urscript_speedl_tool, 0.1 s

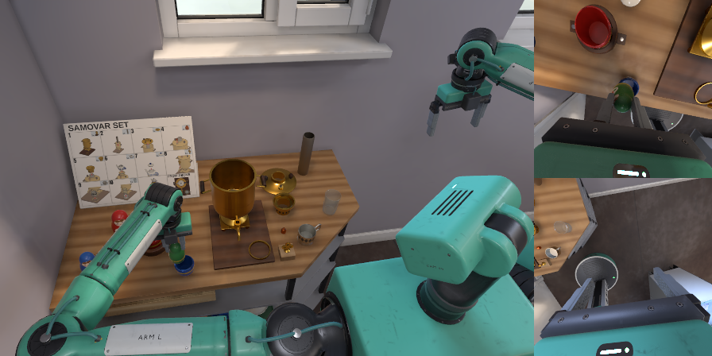R 514 516 733, 18 98 -1, 97 -18 17, 110. L -221 858 565, 0 100 1, 97 0 23, 32. Base. Camera 1786, 4 71 71, 100 -5 0

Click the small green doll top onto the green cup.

speedl(in_tool([0.000, 0.000, 0.000, 0.00, 0.00, 0.00]), a=5) # right
rq_move(0) # right
speedl(in_tool([-0.009, 0.033, 0.129, 0.00, 0.00, 0.00]), a=5) # left
rq_move(202) # left
set_base([0.000, 0.000, 0.00])
